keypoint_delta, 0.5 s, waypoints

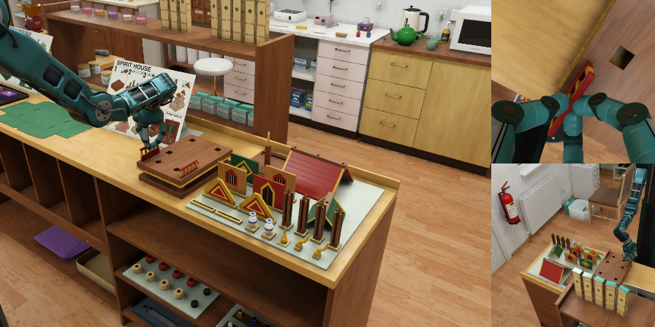R -310 655 1261, -6 100 5, 82 8 -57, 3, tips 0 -13 152, 7 4 150, -7 4 152. Base. Camera 1627, 1 50 87, 100 -2 0

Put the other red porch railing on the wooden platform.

R500508500505500498497499503t500516491i498491497m506489495 B500500500
